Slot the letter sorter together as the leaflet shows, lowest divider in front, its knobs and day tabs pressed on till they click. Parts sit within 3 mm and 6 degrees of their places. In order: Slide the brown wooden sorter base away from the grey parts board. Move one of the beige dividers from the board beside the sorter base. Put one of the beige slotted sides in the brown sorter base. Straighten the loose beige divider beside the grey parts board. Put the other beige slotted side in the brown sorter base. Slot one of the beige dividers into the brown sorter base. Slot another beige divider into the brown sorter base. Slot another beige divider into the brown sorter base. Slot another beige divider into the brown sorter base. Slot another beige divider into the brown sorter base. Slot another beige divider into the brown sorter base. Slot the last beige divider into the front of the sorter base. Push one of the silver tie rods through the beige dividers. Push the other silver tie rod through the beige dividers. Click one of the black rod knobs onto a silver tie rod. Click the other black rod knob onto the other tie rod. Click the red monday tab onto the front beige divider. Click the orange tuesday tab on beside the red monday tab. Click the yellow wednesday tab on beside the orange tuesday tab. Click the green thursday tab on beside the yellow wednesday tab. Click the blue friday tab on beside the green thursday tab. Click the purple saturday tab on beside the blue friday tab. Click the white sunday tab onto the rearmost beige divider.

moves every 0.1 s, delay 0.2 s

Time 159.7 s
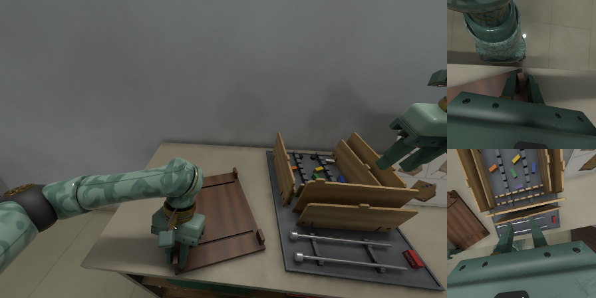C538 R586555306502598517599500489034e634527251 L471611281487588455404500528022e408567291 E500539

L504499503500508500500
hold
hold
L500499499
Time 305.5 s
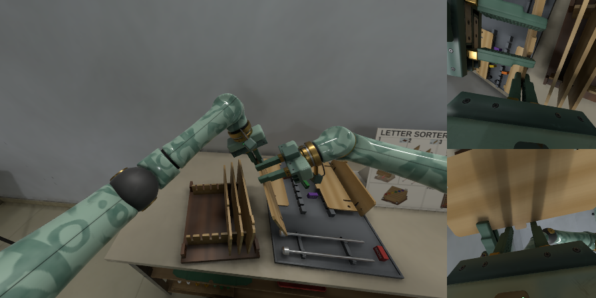C538 R526585328414550499501500400036e622549276 L530591344550587493413550499005e454565300 E500539

R532485501500500498500 L500495499
R536490504500501495500e510486487 L500490499500500501500
R540500509500501489500 L500479499500500502500
R545514514500502481500 L500467498499499504500
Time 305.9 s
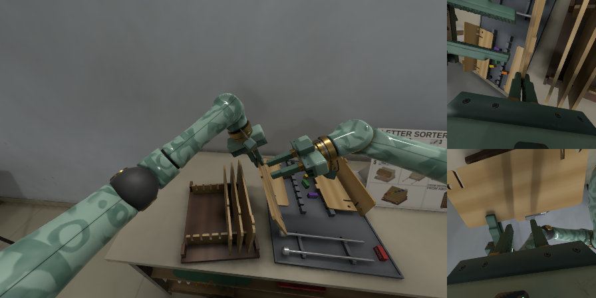C538 R538580329414552499501500400036e626545270 L530590344550587493413550498005e454564300 E500539

R547525518500502476500 L500459498499499505500
R548531520500503473500 L498456498500499506500
R546533520500503473500 L488461497500499506500
R543531518499502475500 L472471496500499504500
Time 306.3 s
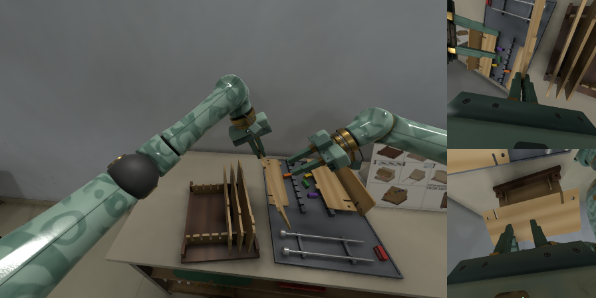C538 R554585334428569501499500400036e627541270 L530578344545589493411545497005e456556302 E500539

R539530517499502477500 L460481496499499503500
R537530516499502479500 L453488496499499502500
R536530515500502480500 L453493496499499503500
R535530514500502480500 L453497495499499504500
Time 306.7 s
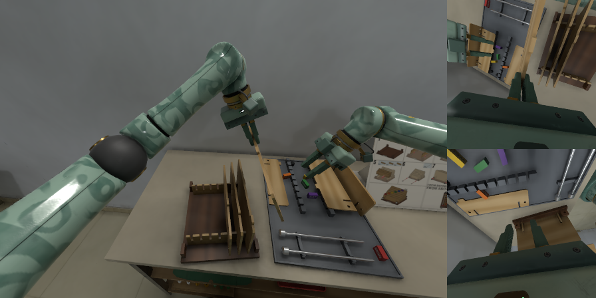C538 R572598342455589502496500400036e623539274 L521566343540592494408539496005e449548305 E500539

R534530514499502480500 L452500495499499505500
R532528513499502481500 L451502495499500506500
R527524511500502484500e486500515 L456509495499500508500
R519517508500501489500e489500511 L467518496499500511500
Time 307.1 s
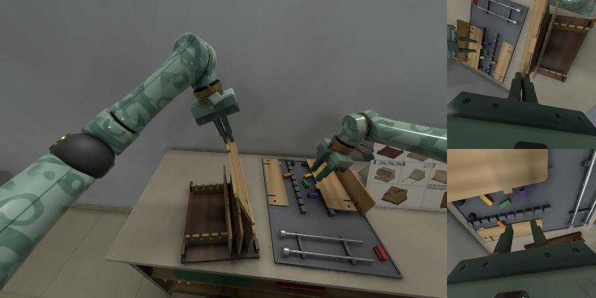C538 R587610348481598501493500400036e619539280 L502564341535593494406535494005e432547305 E500539

R511509504500500494500 L483529496498500514500
R505504501500500497500 L500537498498500515500
L511538499499500514500
L512536499500500510500
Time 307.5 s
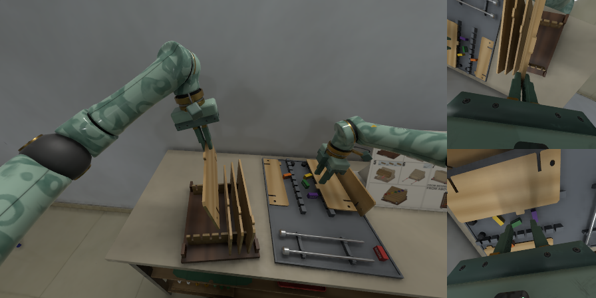C538 R595618351497600500491500400036e615540284 L488571340521598493402521494005e424547304 E500539

L509531499500500507500
L507525499500500505500e515516499
L506520498500500504500
L506516498500500503500
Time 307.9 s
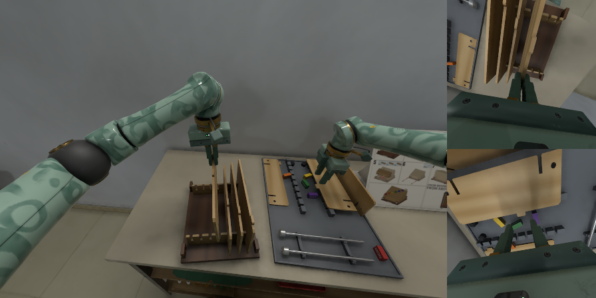C538 R596618351498600500491500400036e614540284 L492586340505600492400505494005e432551304 E500539

L503511499
hold
hold
hold
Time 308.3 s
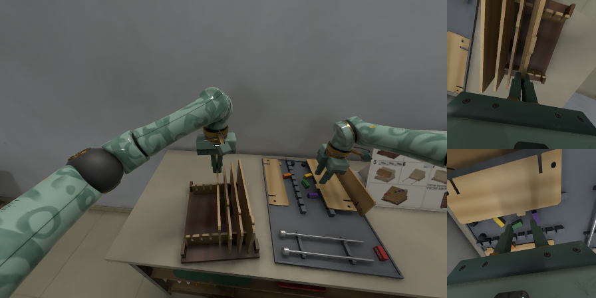C538 R596618351498600501491500400036e614539284 L494593340500600492400500494005e436556304 E500539

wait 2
L500500499
L500502499499500500500
L500504499
L500504499
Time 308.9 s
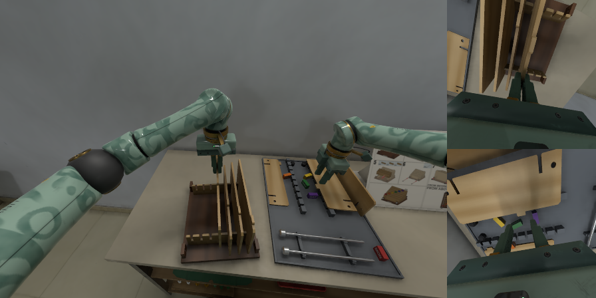C538 R596618351498600501491500400036e614540284 L494594340500600492400500494005e436556304 E500539

L500504499
L500504499
L500505500
L500505500
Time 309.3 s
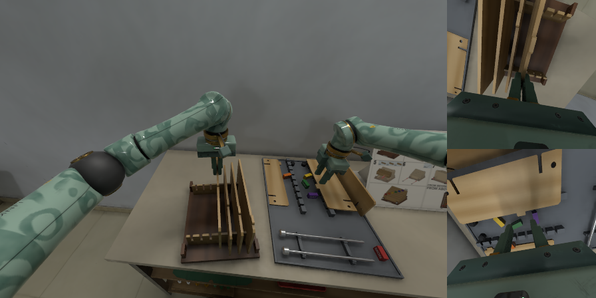C538 R596618351498600500491500400036e614540284 L494596339500600491400500494005e437557304 E500539

L500505499
L500504499
L500504499
L500505499
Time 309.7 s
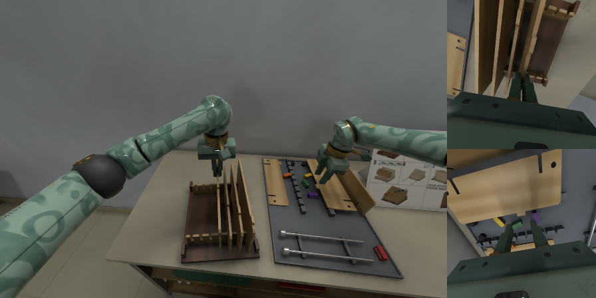C538 R596618351498600500491500400036e614540284 L494598339500600491400500494005e437559303 E500539

L500505499
L500505499
L500505500
L500504499
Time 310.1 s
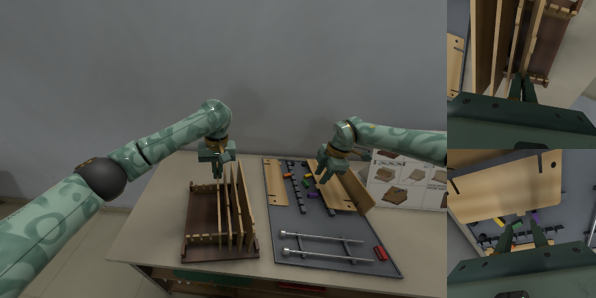C538 R596618351498600501491500400036e614540284 L494600339500600491400500494005e437561303 E500539

L500504499
L499504500
L499505500
L500505499
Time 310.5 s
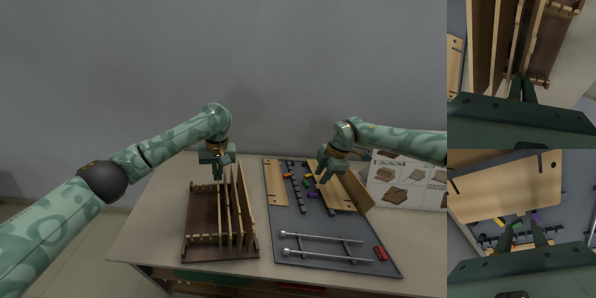C538 R596618351498600501491500400036e614540284 L494603339500600491400500494005e437562302 E500539

L500505499
L500504499
L500504500
L500505499
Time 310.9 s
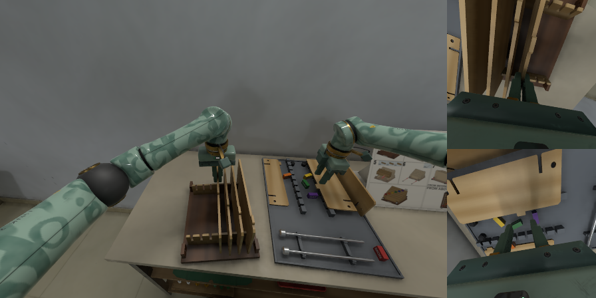C538 R596618351498600501491500400036e614540284 L494605339500600491400500494005e437564302 E500539

L500505499
L500505499
L500504500
L500504499
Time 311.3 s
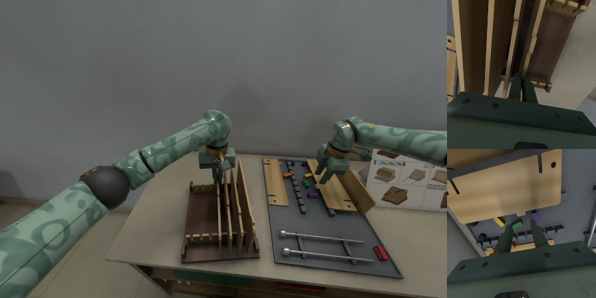C538 R596618351498600501491500400036e614540284 L494607339500600491400500494005e437565301 E500539

L500504499
L500504499
L500503500
hold
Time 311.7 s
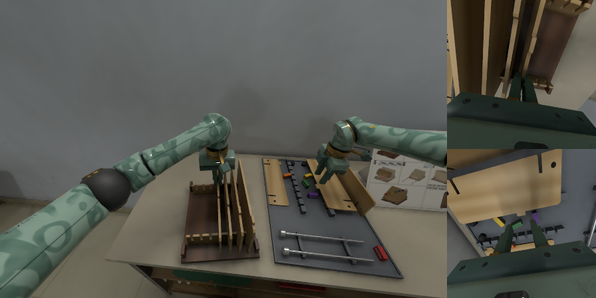C538 R596618351498600501491500400036e614540284 L494610339500600491400500494005e438567301 E500539

hold
hold
L500500499500500500510
L500500499500500500509
hold
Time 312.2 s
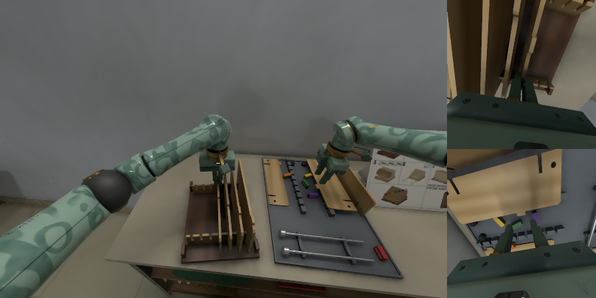C538 R596618351498600501491500400036e614540284 L494611340500600491400500494005e438567301 E500539

hold
R499502500500500500494 L500496499
R499507499 L500491499
R500513499 L499481500
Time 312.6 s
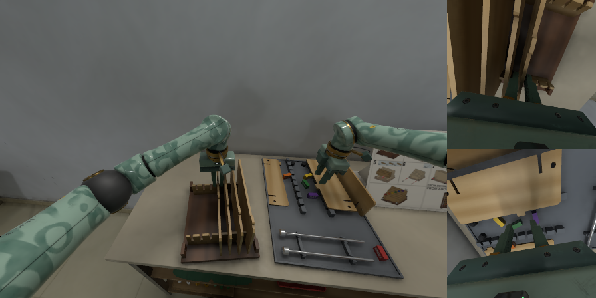C538 R596618351498600501491500400036e614540284 L494611339500600491400500494014e438567300 E500539

R500519498500501500500 L499470500
R500520499 L507459500500500496520
R500517499500501500500 L521454500501501490500
R500510499 L536455500501502483500e513490503
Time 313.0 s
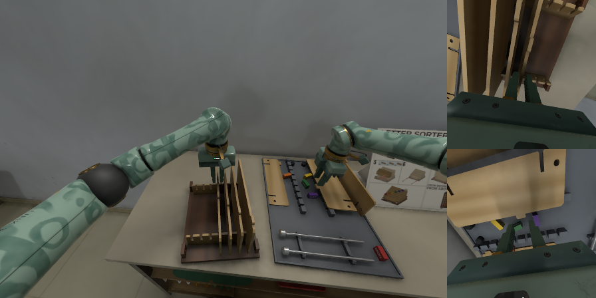C538 R595623351498600500491500400030e613542285 L494604339500600491400500494014e437563302 E500539

R500505499 L548462500501502477500
L552471501501502475500
L549478501501502476500
L538484501500502480500
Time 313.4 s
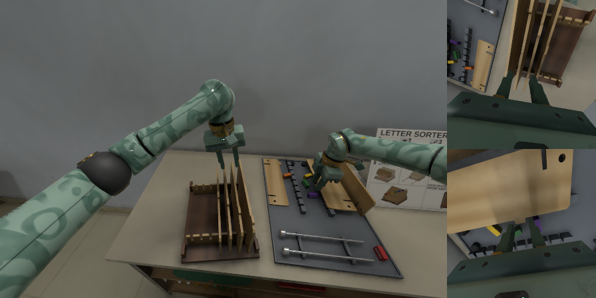C538 R595628351498600500490500401030e613545286 L507586340522597492402521496034e441558304 E500539

R500499499 L526490500500501486500
L515494500500500492500
hold
hold
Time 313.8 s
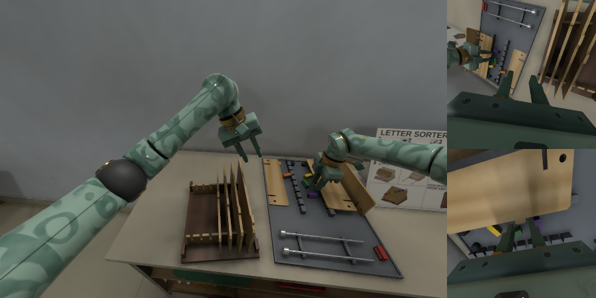C538 R595628351498600500490500401030e613545286 L524579340547588492412547499034e448562302 E500539

hold
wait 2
R500501500
R499502500
R499504499
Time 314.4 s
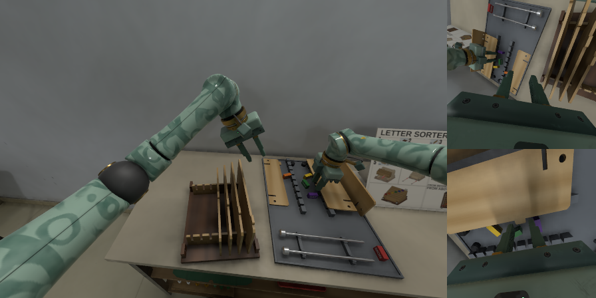C538 R596628351498600500490500401030e613545286 L525578340550586492413550499034e449562302 E500539

R500504499
R500505499
R500505500
R500504500
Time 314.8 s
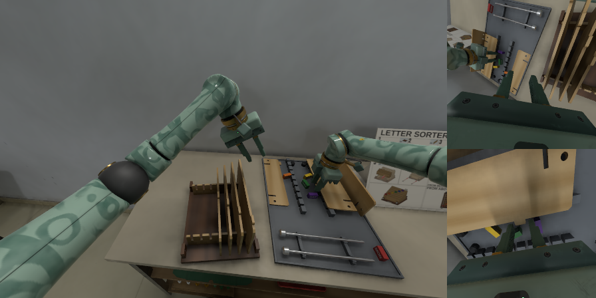C538 R595630351498600500490500401030e612546286 L525578340550586492413550499034e449562302 E500539

R501503500
R502502499
R503501499
hold
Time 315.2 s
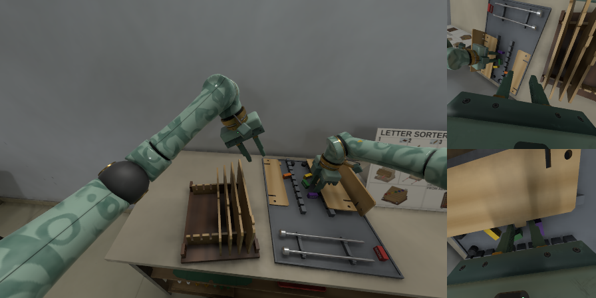C538 R596632351498600500490500401030e612547286 L525578340549587492413550499034e449562302 E500539

hold
R500499499500500501470
hold
hold
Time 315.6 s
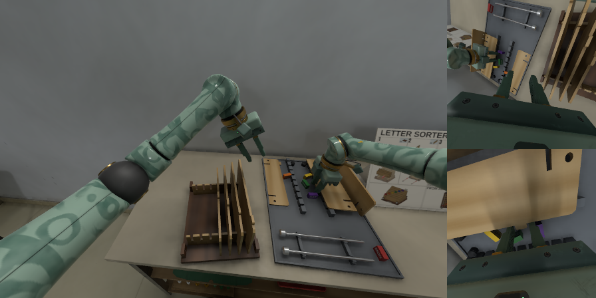C538 R596632351498600500490500401030e612547286 L525578340549587492413550499034e449562302 E500539

hold
hold
hold
R499493500501500502500
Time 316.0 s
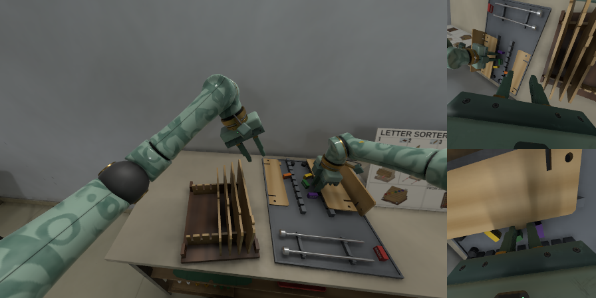C538 R596632351497600500490500401021e612547286 L525578340549587492413550499034e449562302 E500539

R499487500501500505500
R498482500501500507500
R497479499501500508500
R495477499501500509500
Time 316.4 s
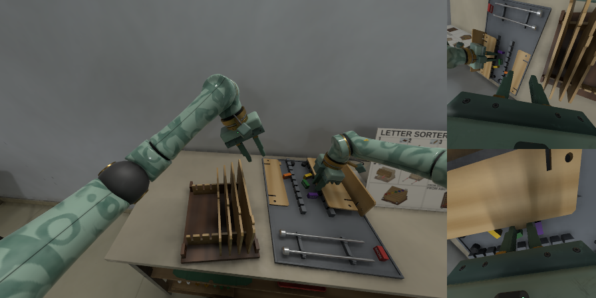C538 R596629351493600501490500401021e613547285 L525578340550586492413550499034e449562302 E500539

R493478499501500510500
R492479498501500509500
R490479498501500509500
R488481497501500508500
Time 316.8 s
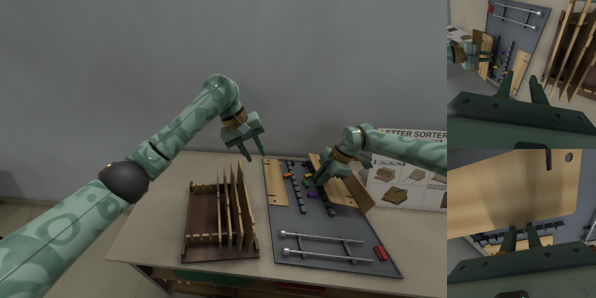C538 R594620350479598502490500401021e617544282 L525578340550586492413550499034e449562302 E500539

R485483496500499508500
R484484494500499507500
R483485495501499507500
R485487495501499506500
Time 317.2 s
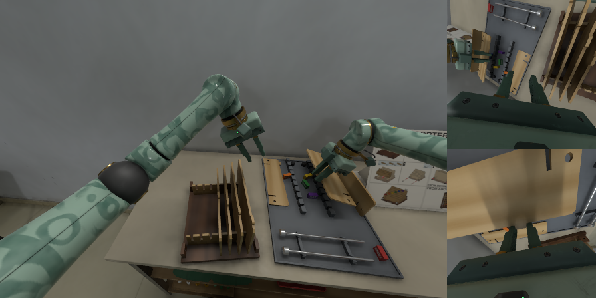C538 R588613349468595503490500400021e619543279 L525578340550586492413550499034e449562302 E500539

R488489496500499505500
R494493498
hold
hold
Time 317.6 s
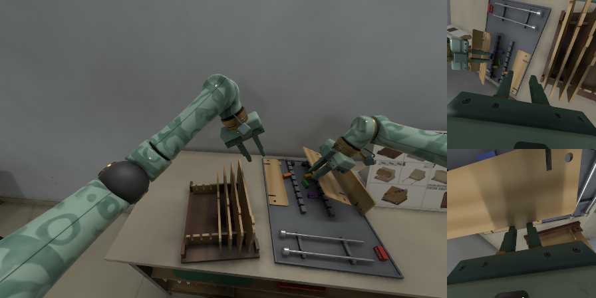C538 R583608348461592503491500400021e621542277 L525578340549587492413550499034e449562302 E500539

R500499499501500500500
hold
hold
hold
R494497497500500502500
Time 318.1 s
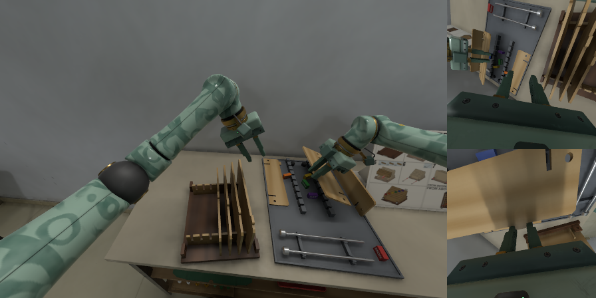C538 R583608348460592504491500400021e621542277 L525578340549587492413550499034e449562302 E500539

R487494494500499504500
R479489490501499506500
R472486487501499509500
R468484485501499511500
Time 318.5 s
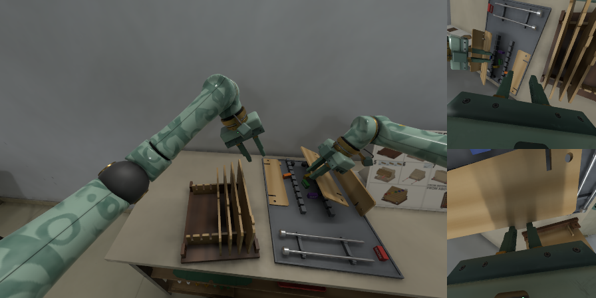C538 R579606346457590503492500400021e622542276 L525578340549587492413550499034e449562302 E500539

R468484485500499511500
R468484485500499511500
R467484484501498511500
R467484484501498511500
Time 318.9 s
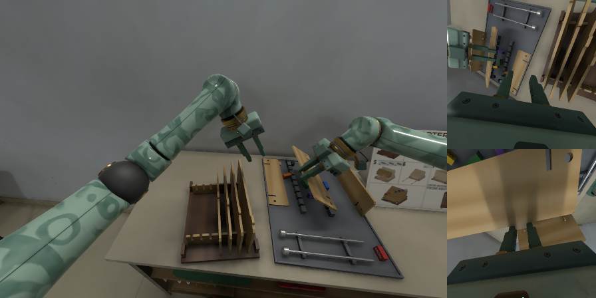C538 R566600341444583504493500400021e624543273 L525578340550586492413550499034e449562302 E500539

R468484484500498511500e503501495
R466485484500498512500e501502498
R466487485501498512500
R465488486501498512500
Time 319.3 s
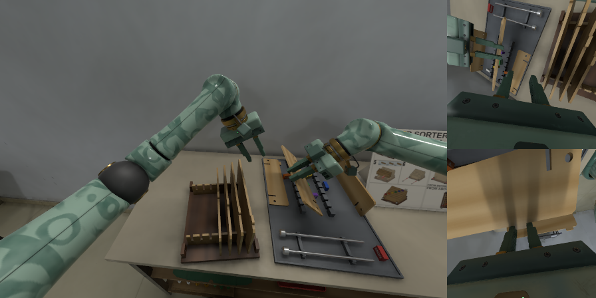C538 R553594334432573503496500400021e626544271 L525578340549587492413550499034e449562302 E500539

R466489486500498512500
R466490486500497512500
R467491487500498511500
R473492489500498509500
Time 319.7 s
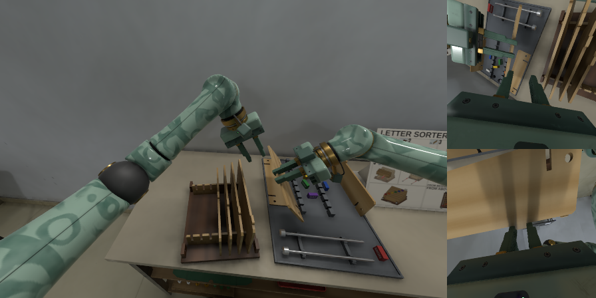C538 R538590329420560501499500400021e625547271 L525579340549587492413550499034e449562302 E500539

R482495492500499506500
R491497496
R497499498500500501500
hold
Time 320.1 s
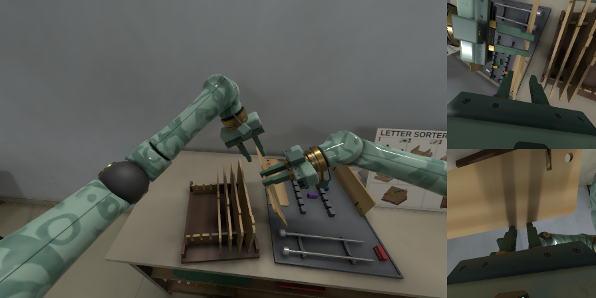C538 R528587325414551499501500400021e624551272 L525578340549587492413550499034e449562302 E500539

hold
R501499500
hold
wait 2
L503506499
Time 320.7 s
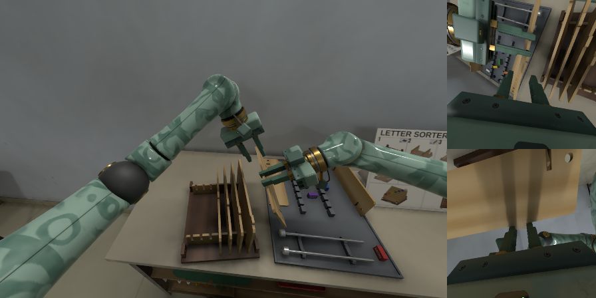C538 R528587325414550499501500400021e624551272 L525578340549587492413550499034e449562302 E500539

L506512500
L509518500
L510520500501500500500
L510520500
L509517500
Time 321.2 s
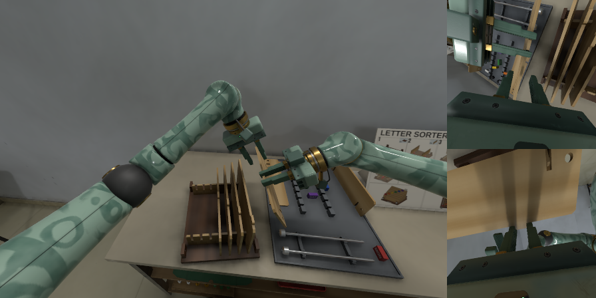C538 R528587325414550499501500400021e624551272 L527583341549587492413550499034e451564301 E500539

L509514500
L507511499
L504507499
hold
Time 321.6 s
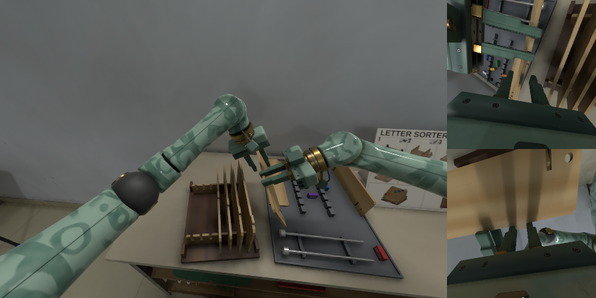C538 R528587325414550499501500400021e624551272 L532590341549587492413550499034e454568299 E500539

hold
L499499500500500499466
hold
L500499499500500500500
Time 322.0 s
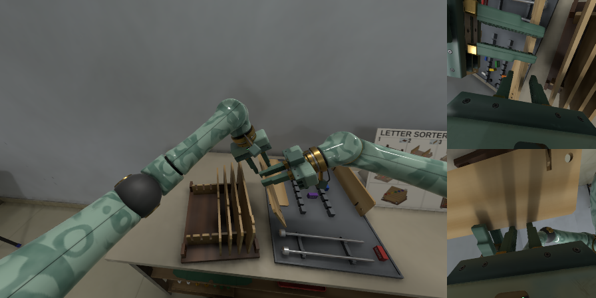C538 R528587325414550499501500400021e624551272 L533592341549587492413550499034e455569299 E500539

L500499499
hold
hold
R499499500500500500513
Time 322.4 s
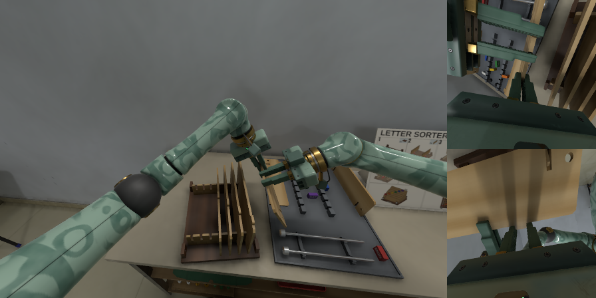C538 R528587325413550499501500400021e624551272 L532592341550586492413550499005e455569299 E500539

hold
hold
R500500499
R501499499
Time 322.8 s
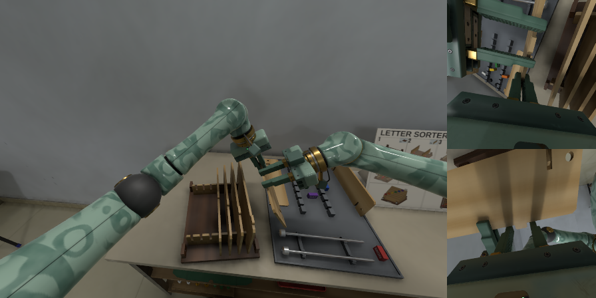C538 R528587325413550499501500400034e624551272 L533592341550586492413550499005e455569299 E500539

R505497499
R511493499
R521487499
R530482500 L500498499
R536483502500504498500 L500493499500499501500
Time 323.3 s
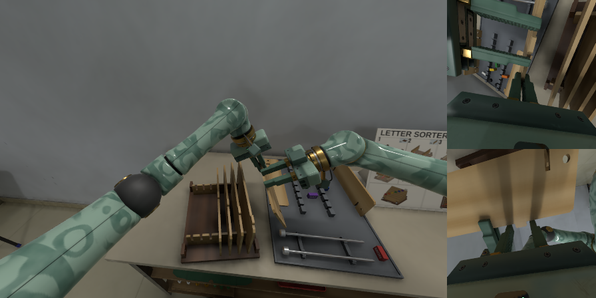C538 R530586325413550499501500400034e625550271 L533592341550586492413550499005e455569298 E500539

R540486505500509496500 L500485498500498502500
R547491509499518491500 L500472496500497504500
R554495513497527487500 L500461495499495507500
R559498515495532484500 L499454494499492509500
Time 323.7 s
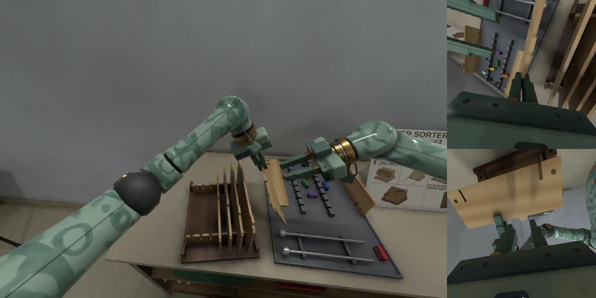C538 R545579326415552505495500400034e630546263 L533590341549587493413549498005e455567299 E500539

R560500516494533484500 L496456493498488509500
R561503516492534485500 L490467492498479509500
R561505514490534486500 L485479491497472510500
R558507512489532487500 L483488490495468510500
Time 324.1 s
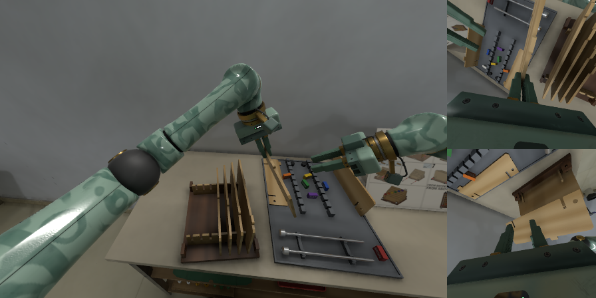C538 R568578332436569533454499411034e636541250 L532573339539592497409538487005e456553303 E500539

R556509511489530489500 L483492490494466509500
R553512510488529491500e499495506 L483494491494466508500
R552513509487530492500 L482494492493466507500
R551514508486529494500 L482495492492466506500e492478501
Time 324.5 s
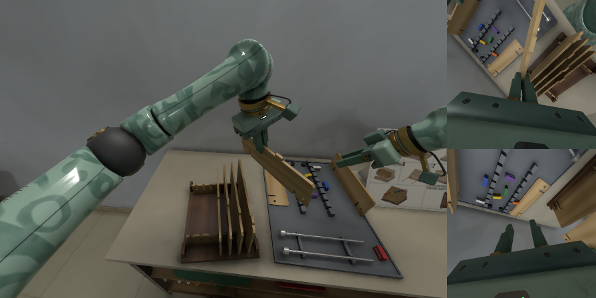C538 R593581337467584544419499441034e637540246 L526566335525597506419524446005e451542305 E500539

R550517506485528495500 L483496492492466505500
R548516506486527497500 L483497493492466504500
R543513506487525498500 L482497493492465503500
R531510504490519499500 L482498492491465501500
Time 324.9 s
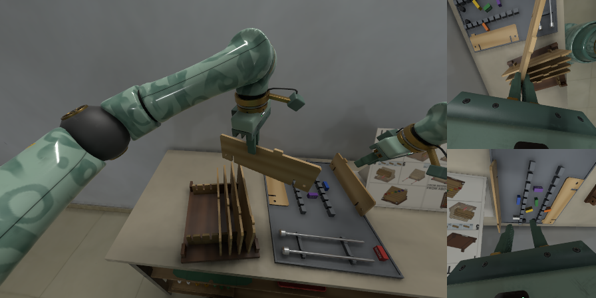C538 R615587340491593535402499479034e635538251 L519564331513599506453511412005e447533305 E500539

R518506502494512499500 L483499492492466500500
R508503501 L482499493492465500500
L482499492493465499500
L483499491493466498500
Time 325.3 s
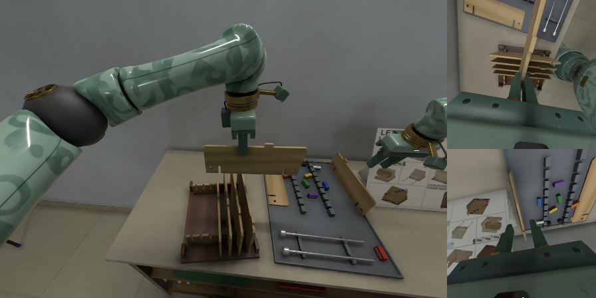C538 R628591342501597523400499507034e633538257 L512564328509600500501499400005e440525304 E500539

L483500491493466497500
L482500492493466496500
L481500492494465496500
L480501491496465496500
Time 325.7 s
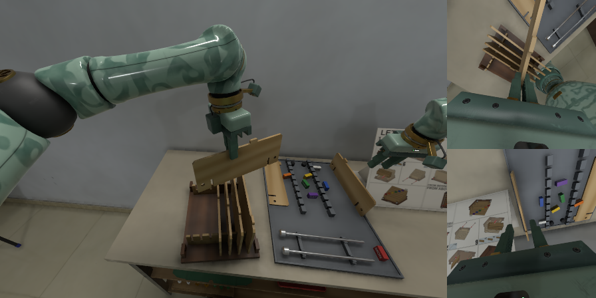C538 R629591342501598522400500508034e633538258 L504564325513599495549489414005e430521303 E500539

L478504490497465496500e466498490
L474506488498465497500
R500500499 L470510487499465499500
R500500499 L469513487500464501500
